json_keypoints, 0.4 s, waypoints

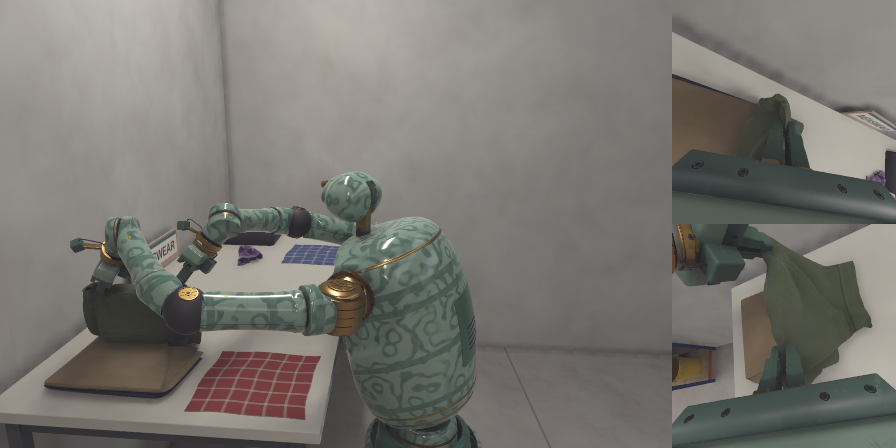R 593 234 970, 51 36 -78, 30 -92 -23, 7. L 768 294 972, 62 -19 -76, 27 -86 43, 5. Base. Camera -214 1161 1436, 36 -90 -25, -93 -37 0
{"right": {"points": [532.4, 190.2, 1064.1, 589.1, 246.2, 973.4, 597.4, 221.1, 967.2]}, "left": {"points": [694.2, 316.2, 1063.7, 771.8, 282.9, 977.5, 765.0, 304.7, 966.6]}, "base": [0.0, 0.0, 0.000]}

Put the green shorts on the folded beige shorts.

{"right": {"points": [528.9, 203.8, 1064.0, 585.8, 259.7, 973.4, 594.0, 235.0, 967.2]}, "left": {"points": [690.9, 331.2, 1061.4, 767.7, 298.9, 974.5, 762.3, 316.1, 965.7]}, "base": [0.0, -0.1, -0.001]}
